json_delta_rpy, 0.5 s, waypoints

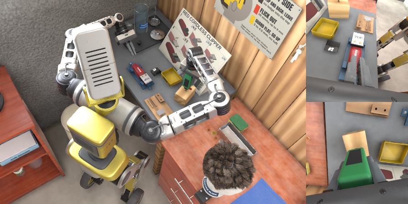R 475 -191 167, 0 0 -100, 9 100 0, 42. L 498 172 124, -34 -74 -57, -91 42 0, 5. Base. Camera -422 -445 1383, 47 24 -85, 52 -85 5

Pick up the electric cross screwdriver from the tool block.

{"right": {"position": {"x": -0.1, "y": -0.5, "z": 56.0}, "rotation": {"roll": -0.1, "pitch": 0.0, "yaw": 0.0}, "grip": 0.29}, "left": {"position": {"x": -0.6, "y": -1.0, "z": 0.5}, "grip": 0.07}}
